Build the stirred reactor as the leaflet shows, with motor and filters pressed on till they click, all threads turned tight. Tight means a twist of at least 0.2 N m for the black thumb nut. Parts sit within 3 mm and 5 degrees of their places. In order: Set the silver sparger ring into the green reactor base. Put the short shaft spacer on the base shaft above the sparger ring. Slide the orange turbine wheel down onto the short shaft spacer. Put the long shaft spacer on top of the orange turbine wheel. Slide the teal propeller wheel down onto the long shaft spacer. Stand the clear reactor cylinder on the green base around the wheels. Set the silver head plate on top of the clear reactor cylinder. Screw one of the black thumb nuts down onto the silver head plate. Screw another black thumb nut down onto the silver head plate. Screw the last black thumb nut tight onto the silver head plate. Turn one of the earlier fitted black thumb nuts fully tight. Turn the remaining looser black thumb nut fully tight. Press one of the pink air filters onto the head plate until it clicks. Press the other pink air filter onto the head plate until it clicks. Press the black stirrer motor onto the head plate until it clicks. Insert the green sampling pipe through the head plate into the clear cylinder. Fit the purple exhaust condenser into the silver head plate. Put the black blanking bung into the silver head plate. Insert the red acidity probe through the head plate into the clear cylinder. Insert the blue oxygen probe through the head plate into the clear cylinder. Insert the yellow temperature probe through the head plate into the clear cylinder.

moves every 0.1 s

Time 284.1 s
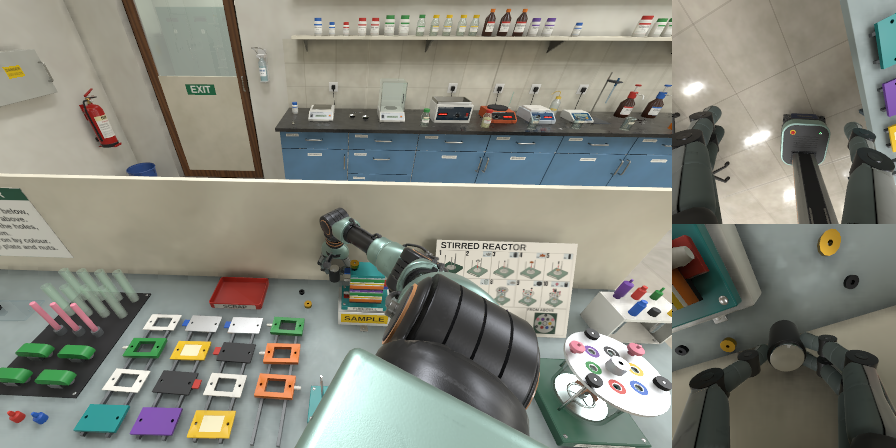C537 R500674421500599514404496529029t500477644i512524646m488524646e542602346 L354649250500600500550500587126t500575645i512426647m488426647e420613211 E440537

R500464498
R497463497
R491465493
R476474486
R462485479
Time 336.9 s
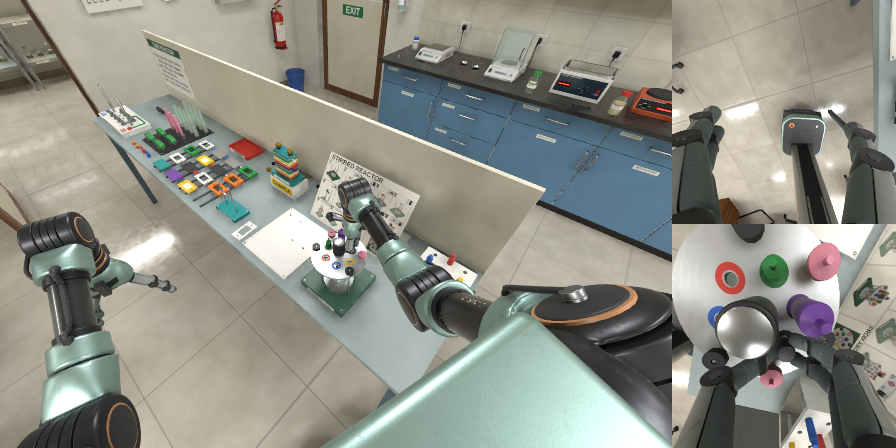C547 R513675389502600506528494596010t500485645i512513646m488513646e544616312 L386646325500600500587500549126t500575645i512426647m488426647e422609257 E471547

hold
hold
hold
R500502498
R500505498t500507498i500494498m500494498
Rt500502499i500498499m500498499
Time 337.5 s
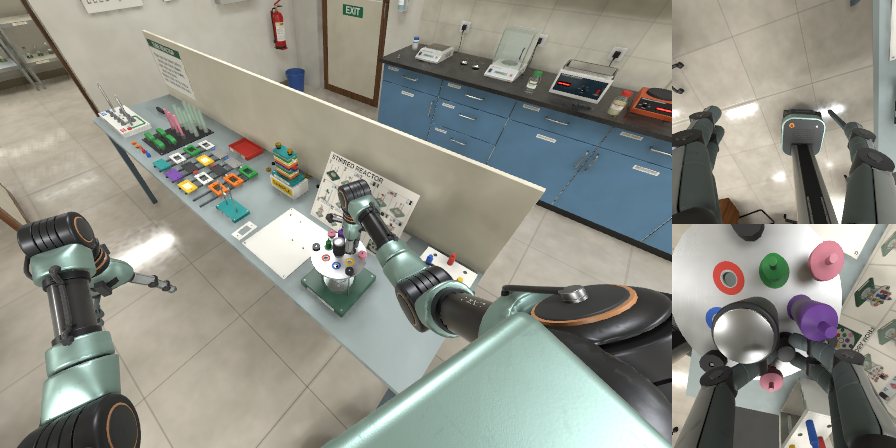C547 R513677389502600506528494596010t500485645i512513646m488513646e543616312 L386646325500600500587500549126t500575645i512426647m488426647e422609257 E471547

R500501499t500499500i500501500m500501500
Rt500498500i500502500m500502500
Rt500497500i500503500m500503500
Ri500503500m500503500
hold
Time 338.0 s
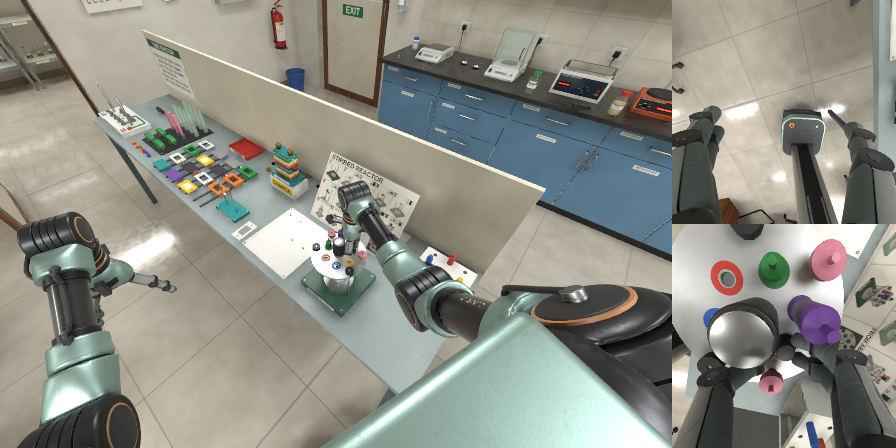C547 R513678389502600506528494596017t500482645i512516646m488516646e543616312 L386646325500600500587500549126t500575645i512426647m488426647e422609257 E471547

Rt500500499i500502500m500502500
Rt500499500m500502500
hold
Ri500501500
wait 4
R501499499
hold
hold
hold
R501492499
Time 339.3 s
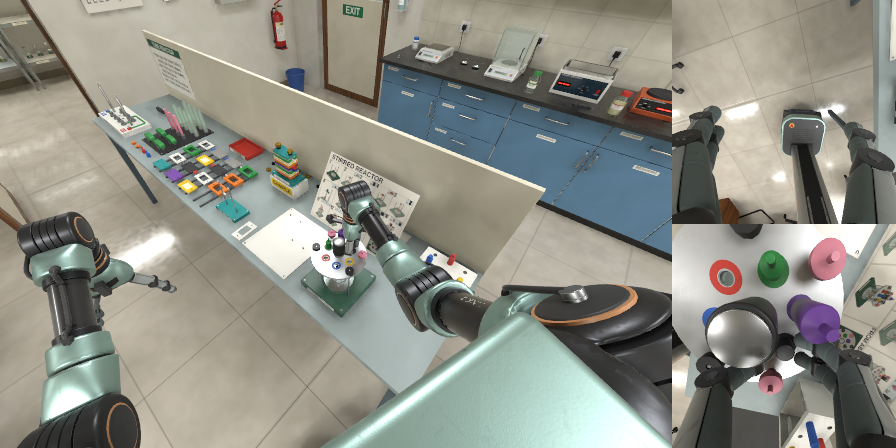C547 R514677389502600506528494596020t500481645i512518646m488518647e543616312 L386646325500600500587500549126t500575645i512426647m488426647e422609257 E471547

R502485498t500498500i500502500m500502500
R511478496500498500500
R523474493499496500500
R539477491499493500500
R549485490499491501500
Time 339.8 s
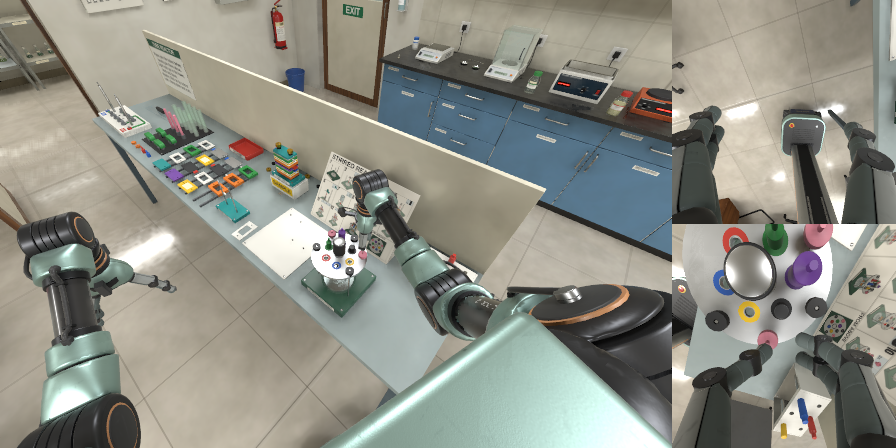C547 R525667387501600505521495598024t500479645i512520647m488520647e553617311 L386646325500600500587500549126t500575645i512426647m488426647e423609257 E471547

R555494491500490500500
R557500493500490500500
R556505496500490500500
R555507498500490500500
R555508500500490500500
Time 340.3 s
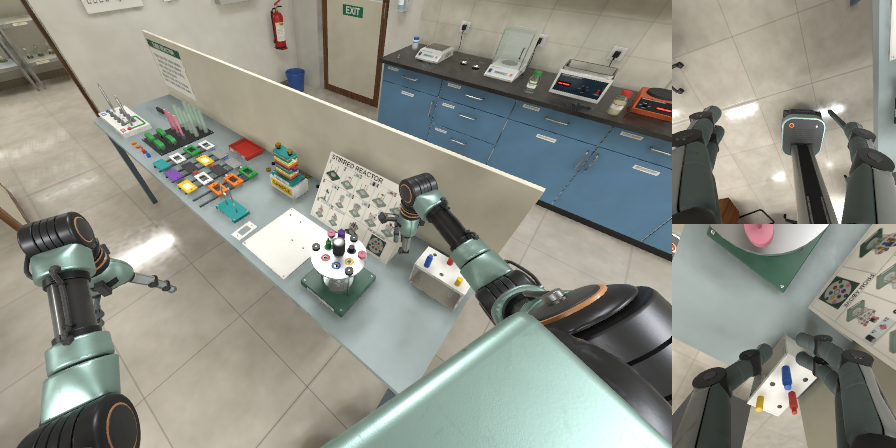C547 R553669385500600505503495600024t500479645i512520647m488520647e579613307 L386646325500600500587500549126t500575645i512426647m488426647e422609257 E471547

R554509500500491500500
R555509500501491500500
R554509500501491500500
R555508501500491500500
R555509501500491500500
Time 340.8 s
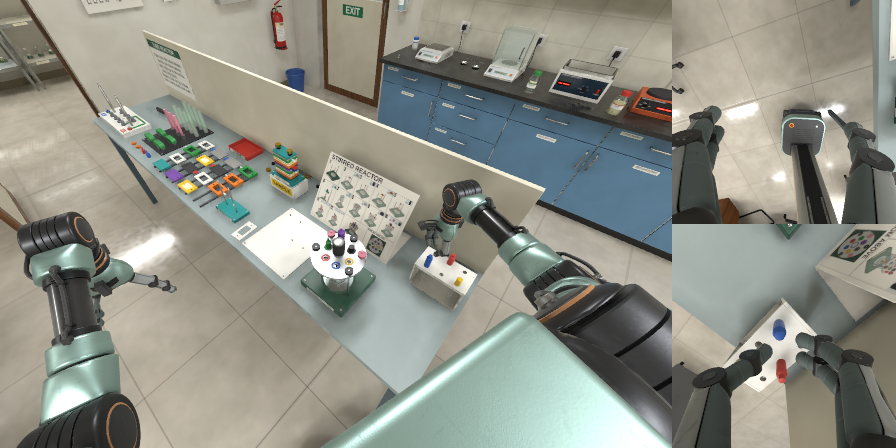C547 R582674386499600505486494599024t500479645i512520647m488520647e596603305 L386645325500600500587500549126t500575645i512426647m488426647e422609257 E471547

R550509500500492500500
R543510499500493499500
R530509499501495499500
R517508499501496500500
R506504498
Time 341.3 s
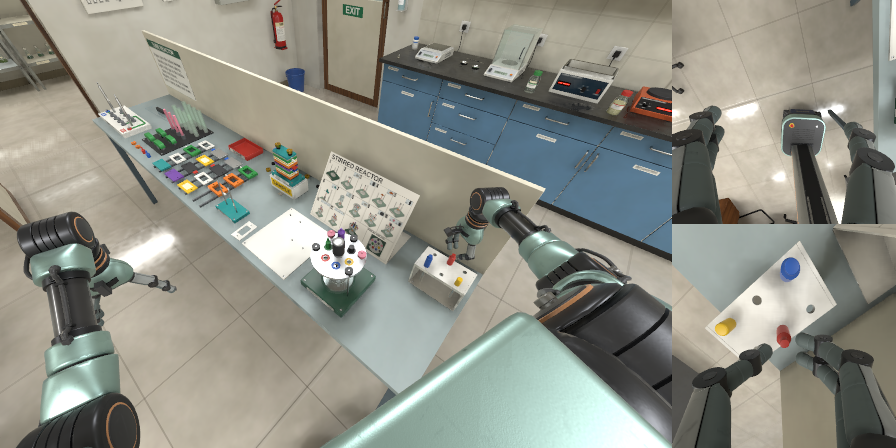C547 R599679386498600506476494597024t500479645i512520647m488520647e600599306 L386645325500600500587500549126t500575645i512426647m488426647e422609257 E471547

R501501498
hold
hold
R499502499500501499500
R499507499
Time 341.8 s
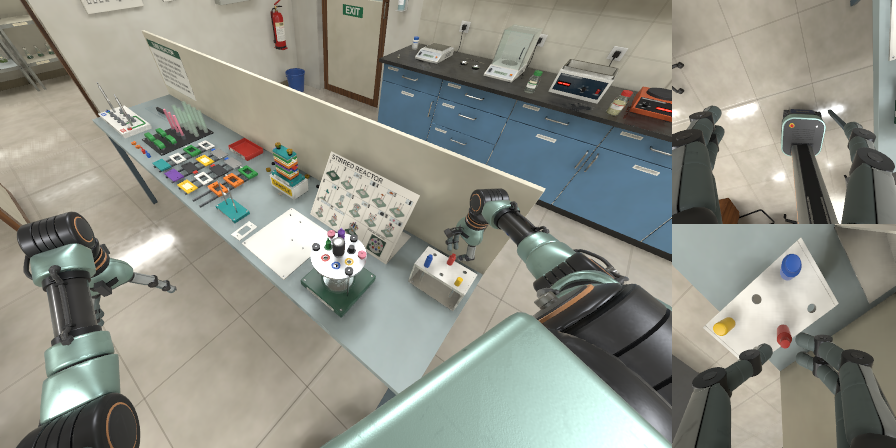C547 R599681387499600506477494597024t500479645i512520647m488520647e599600306 L386645325500600500587500549126t500575645i512426647m488426647e422609257 E471547

R499515499
R499519498500500499500
R499517498
R499511499
R499505498
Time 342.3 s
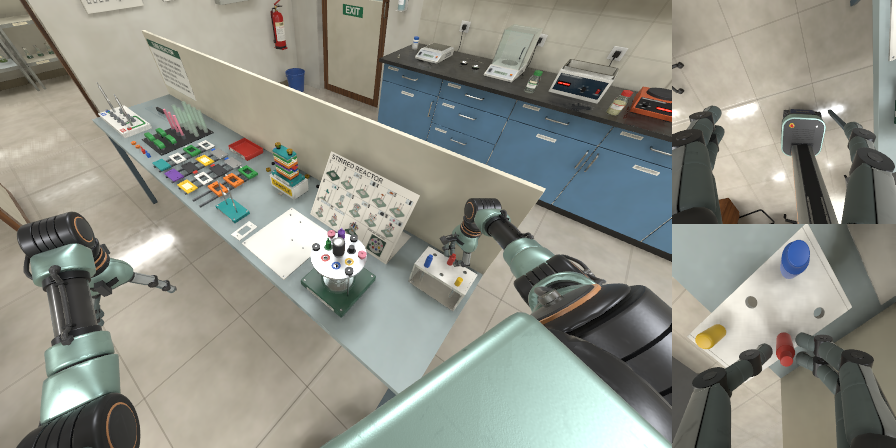C547 R598689386499600505477495597024t500479645i512520647m488520647e593603308 L386646325500600500587500549126t500575645i512426647m488426647e422609257 E471547

hold
hold
Rt500503500i500496500m500496500
Rt500504500i500495500m500495500
Rt500504500i500495500m500495500
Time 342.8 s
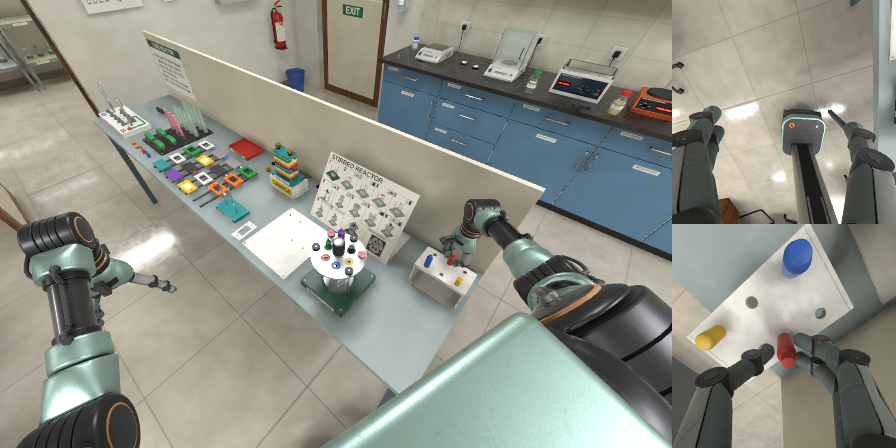C547 R598689386500600505477495597018t500482645i512517647m488517647e593604308 L386646325500600500587500549126t500575645i512426647m488426647e422609257 E471547

Rt500504500i500495500m500495500
Rt500504500i500495500m500495500
Rt500504500i500495500m500495500
Rt500502499i500498499m500498499
Rt500506498i500496498m500496498
Rt500510496i500493497m500493497
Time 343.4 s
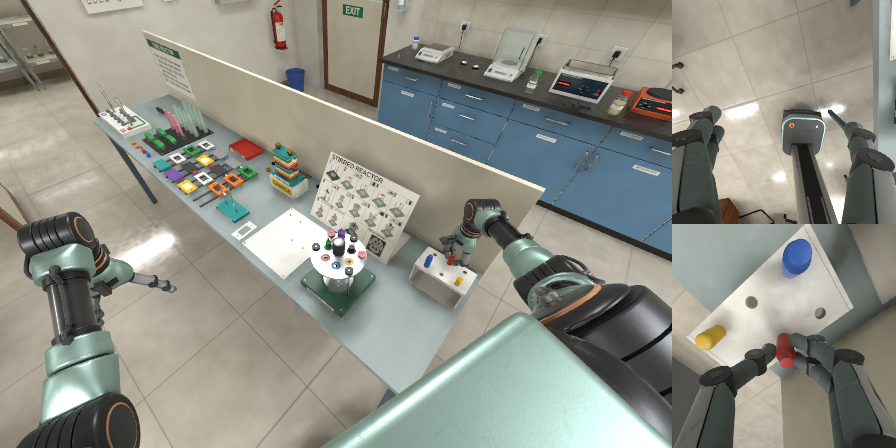C547 R598689386500600505477495597012t500484645i512513647m488513647e593604308 L386645325500600500587500549126t500575645i512426647m488426647e422609257 E471547

Rt500510496i500493497m500493497
Rt500511496i500492497m500492497
Rt500510496m500491497
hold
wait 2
R500492499
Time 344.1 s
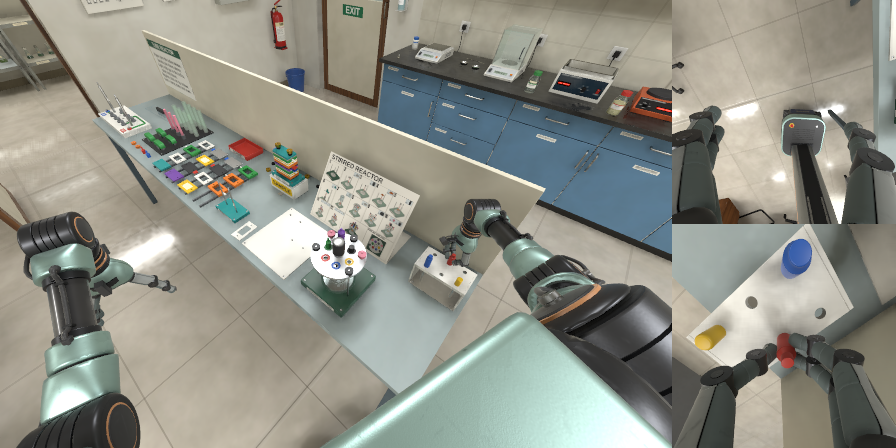C547 R598689386500600505477495597010t500486645i512513646m488513647e593604308 L386645325500600500587500549126t500575645i512426647m488426647e422609257 E471547

R500484499
R501472499
R500463498
R500455498
R499453497
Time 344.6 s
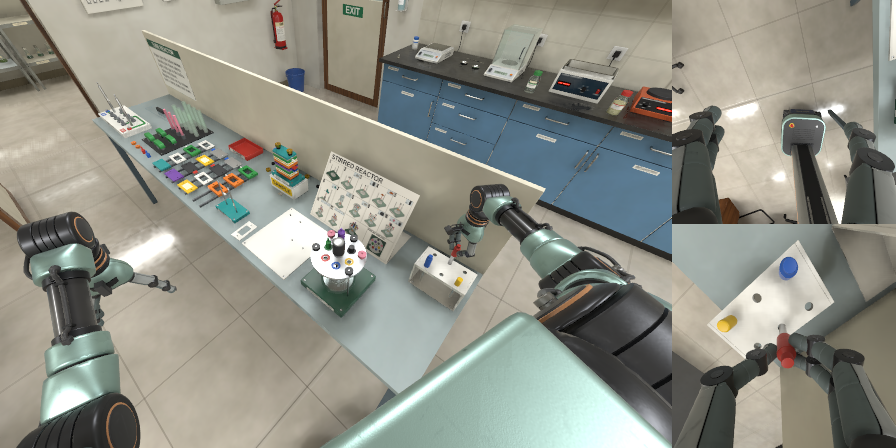C547 R599675387500600506477494597010t500486645i512513646m488513647e602597305 L386645325500600500587500549126t500575645i512426647m488426647e422609257 E471547

R498453498
R495454497
R479460494499500501500
R463469488
R454476481499501499500
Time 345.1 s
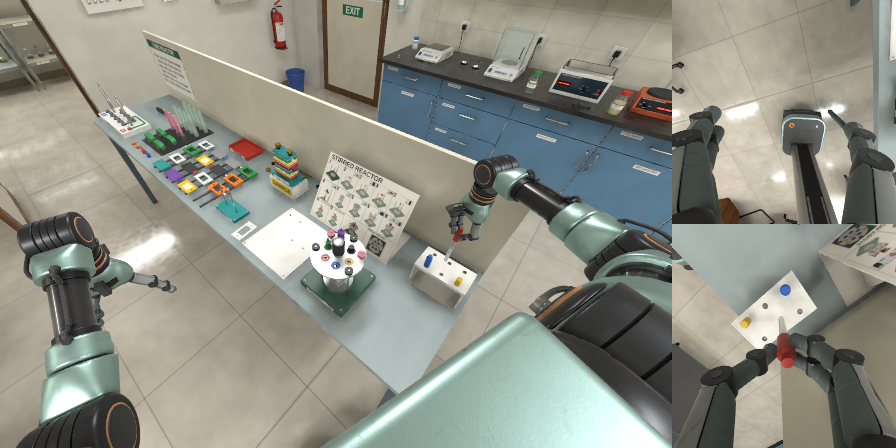C547 R591654385499600505477495597010t500486645i512513646m488513647e611584305 L386645325500600500587500549126t500575645i512426647m488426647e421609257 E471547

R453481477498501498500
R455492484499500500500
R457501494501499502500
R468505501
R479504502501500501500
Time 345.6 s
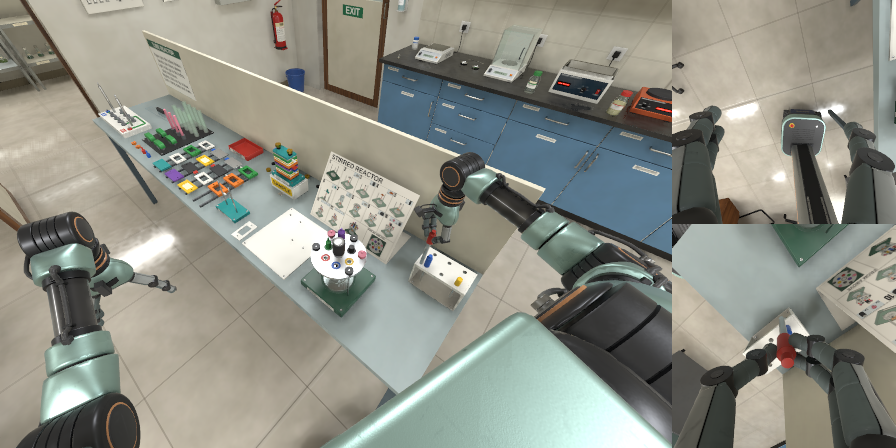C547 R569651380500600505477495597010t500486645i512513646m488513647e605593305 L386645325500600500587500549126t500575645i512426647m488426647e422609257 E471547

R491502501
hold
hold
hold
hold
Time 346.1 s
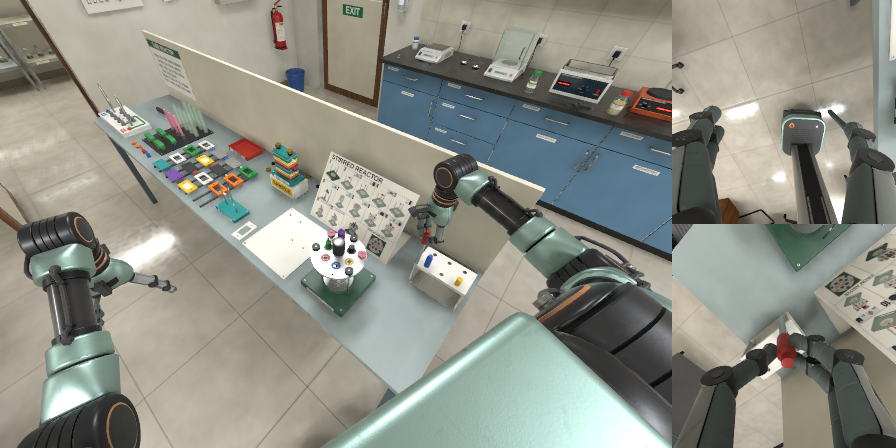C547 R567652380499600505477495597010t500486645i512513646m488513647e603596306 L386645325500600501587500549126t500575645i512426647m488426647e422609257 E471547

hold
B498504499
B491514498
B484526496
B481531496
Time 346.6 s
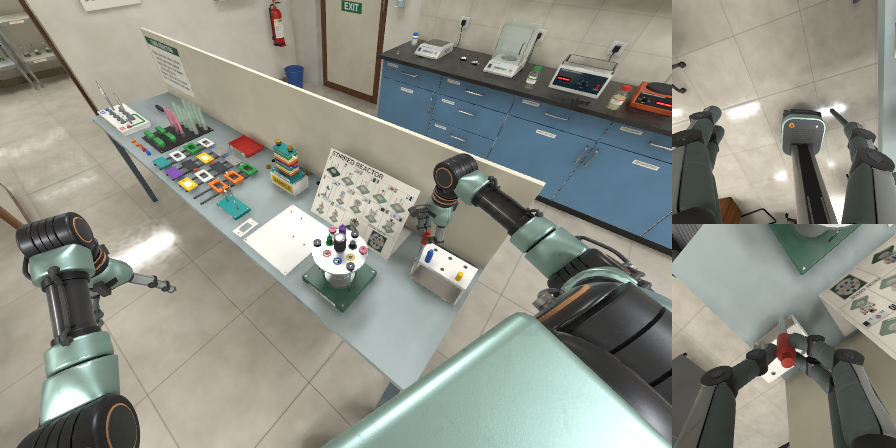C548 R566653378499600504477495597010t500486645i512513646m488513647e602596304 L385645323499600500587501549126t500575645i512426647m488426647e421609255 E471547

B484526497
hold
hold
hold
hold
